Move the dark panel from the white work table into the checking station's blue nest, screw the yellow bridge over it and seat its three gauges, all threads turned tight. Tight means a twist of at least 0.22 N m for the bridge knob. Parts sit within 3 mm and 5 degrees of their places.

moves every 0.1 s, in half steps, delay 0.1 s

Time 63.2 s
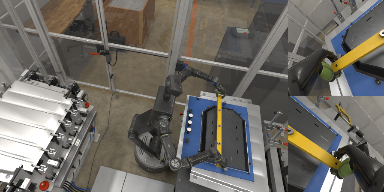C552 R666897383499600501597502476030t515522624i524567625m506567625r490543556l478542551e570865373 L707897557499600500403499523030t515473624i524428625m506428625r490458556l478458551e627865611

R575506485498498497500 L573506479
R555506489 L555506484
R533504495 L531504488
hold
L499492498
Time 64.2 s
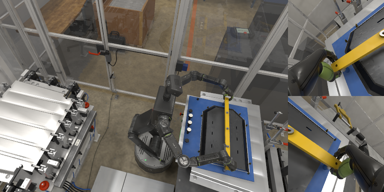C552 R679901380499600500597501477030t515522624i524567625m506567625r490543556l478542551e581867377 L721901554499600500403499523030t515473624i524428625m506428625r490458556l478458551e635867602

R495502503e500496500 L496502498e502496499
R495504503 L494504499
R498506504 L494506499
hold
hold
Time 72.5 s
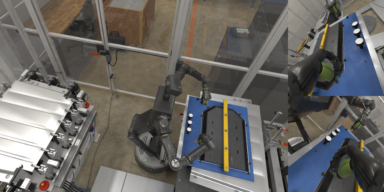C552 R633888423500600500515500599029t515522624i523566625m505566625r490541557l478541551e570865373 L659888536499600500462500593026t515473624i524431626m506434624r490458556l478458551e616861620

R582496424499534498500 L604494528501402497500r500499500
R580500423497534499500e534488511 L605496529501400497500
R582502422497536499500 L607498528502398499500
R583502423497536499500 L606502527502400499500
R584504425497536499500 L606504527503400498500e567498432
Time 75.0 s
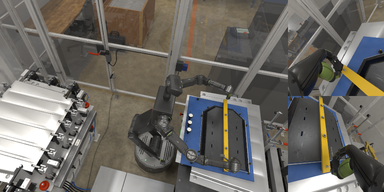C552 R680892380500600500575500567029t513522624i523566625m505566625r490543556l478542551e595860386 L721892553500600500431500428026t515474624i524431626m506434624r490457556l478458551e646863583

R491522504 L492526503
R492518503 L495520503e498504504
R495516503 L497516502
R497514502 L496514501
R498514501 L496514501
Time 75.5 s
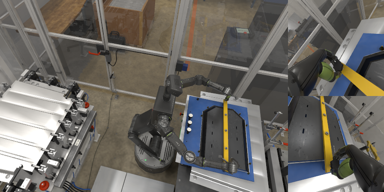C552 R679898380500600500575500567029t513522624i523566625m505566625r490543556l478542551e593864385 L720898553500600500431500427026t515474624i524431626m506434624r490457556l478458551e645865585

R497510499500516500500 L498510501498514501500
R496506501500542500500e463510474 L498504501498540501500
R494500502499564498500 L498500501500564500500
R494498502497580499500t505533488 L500500500500580500500i498516495m501505498
R496498501498588501500 L499500498498588501500t503476492
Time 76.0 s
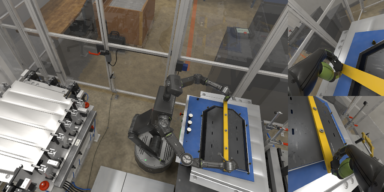C552 R679900380500600500593500537028t511523624i523565625m505567625r490543556l478542551e583866378 L721900554500600501411500455026t516474624i524431626m505435624r490457556l478458551e640866595

R494498502500590500500 L499502498498590501500t503473491i498518494m501507498
R493498505500590500500e501512502 L498502497498590501500t504469488i497520493m500510496
R493496505498590501500e522522514 L495500496498588501500
R493496505498590501500t508531490i498481494m500480492e536514521 L495502496498588501500t506469488
R492496506500568500500e531502517 L495500496498566501500
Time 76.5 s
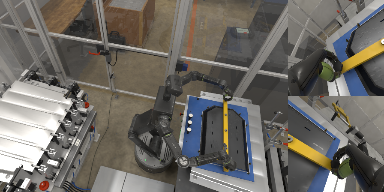C552 R679900380500600500590500457028t512524624i523567625m505568625r490543556l478542551e583868379 L721900554500600501406500535025t514473624i523431625m506435624r490457556l478458551e635867602

R492496506500532500500 L494500495498532501500
hold
R493496507
Rt504528490m500480492 Lt505471489i498519494m500509497
R496496505t502514497i499490498m500490497 L492500496t503485496i499509498m500504499
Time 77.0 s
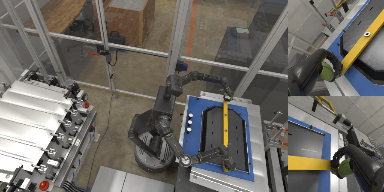C552 R679900380501600500578499438028t514525624i524568626m506569626r490543556l478542551e585868379 L722900554501600500416501555026t515474624i523431625m506435624r490457556l478458551e635867602

R501496504t500499500i500501500m499500500 L493498497t500501500i500499500m500499500
R504498502t500498500i500503500m499502500 L496498498t500502500i500498500m500498500
R504498502t500497500i500505500m500505500 Lt500505500i500496500m500496500
R504498499t501490500i500511500m500512500r500499502l500499502 L501498494t501513500i499489500m501488500r500502502l500501502
R505498494t501484500i500514500m500515500r500499504l500499503 L504500492t501516500i499483500m501481500r500501504l500501503
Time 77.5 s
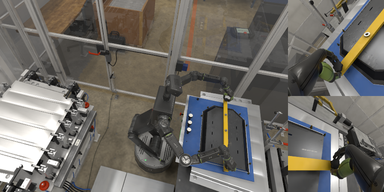C552 R680900380500600500578500438036t514521624i524572626m506572626r490543556l478542551e586868380 L721900554501600500417501555033t514477624i524427625m505431624r490457556l478458551e636867601

R508498490t501488500m500510500r501497505l501498506 L507500493t501512500i500490500r500503504l501502506
R509498492t500495500i500505500r500499506l501499504 L509498492t500505500i501497500m500493501r500501506l501501504
R509498492t500501500r500500504 L509496492m500500501r500501503
R507498493r500500504l500500502 L508496494r500500502l500500502
R516498499r500500502 L516498501r500500502
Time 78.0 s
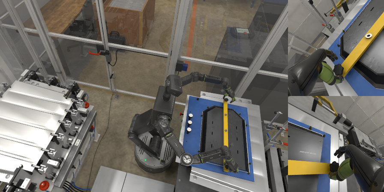C552 R683900378500600500578500438062t515507625i524584626m506584626r490541563l478540556e589867382 L724900551500600500417500555060t515491624i524416626m506415625r490460562l478460556e638867597

R531498506r500500502l500500502 L528498510l500500502
R542498500t501506500r500500501 L540498502t500498500r500500502
R542498483498500501500t502509500 L545498484t500495500r500500502
R529498465t501510500 L532498466t500493500
R507500454t499509500l501499501 L512496453t502492501l501501501
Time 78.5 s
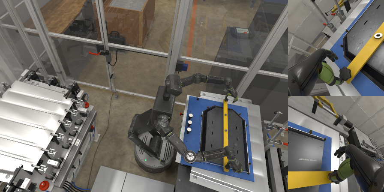C552 R692900377499600500579500438061t517508624i524584626m506584626r490540566l478540559e597866388 L733901551499600499416500555064t512495624i524416626m506416626r490460565l478460558e644865587

R482498459t498504500 L487496456502500499500t504493501e504494492
R463496474t499498500 L465496466t507496501e491502516
R452498494t498495500 L450496491t507501500e482506537
R449498518t497491500 L447500515t507506500e476508546
R462500541t498487500 L460502537t503510500
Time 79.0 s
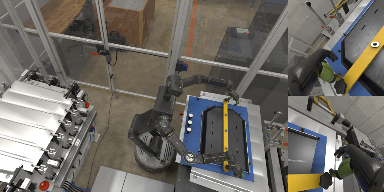C552 R686900369500600499578500437049t514520624i524584626m506584626r490540566l479539559e589867382 L729900543500600500417500556049t517480624i524416626m506416626r490460566l479461559e642866593

R487500555t502485500 L480502552t499512500
R515500553t505488500 L508504550t495511500
R537498540t508494501 L531506537t493508500
R548500513t509500501 L542504512t492503500
R546500485t507504501 L546500485t492498500
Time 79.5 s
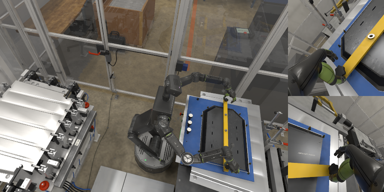C552 R687900379500600500579500438069t513500624i524584626m506584626r490540566l479539559e594867386 L728901553500600500416500555067t519497624i524416626m506416626r490460566l479461559e641866593

R528500466t503507500 L531496467t494494500
R507498457t499506500 L510494454t497492500
R481498462t496505500 L486494459t502491501
R463496474t496503500e472500478 L463494464t506492501
R451498492t494500500e461500471 L450496488t510497501
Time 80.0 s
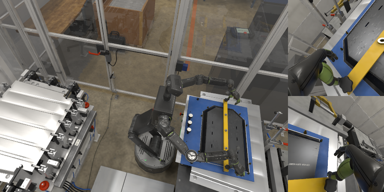C552 R691901371500600500578500438056t520513625i524584626m506584626r490540566l479539559e594866386 L734901545500600500417500556056t505487623i524416626m506416626r490460566l479461559e644865588

R447500515t493495500 L445500511t511505501
R457504537t493487500 L455502533t509512501
R479504554t498482501 L475504551t504517501
R510500554t503483500 L505506553t498516500
R538500542t507490500 L531508542t494513500
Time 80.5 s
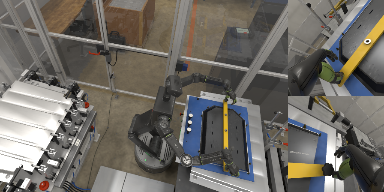C552 R682901374500600500578500438060t507509624i524584626m506584626r490540566l479539559e589867382 L724900548500600500417500555057t524488624i524416626m506416626r490460566l479461559e639867596

R549502515t509497500 L545506515
R547502487t509503501 L546502485t492500500
R529500465t505505500 L531498464t493495500
R505498455t502507500 L509494453t496492500
R481498462t499506500 L485494457t501491501
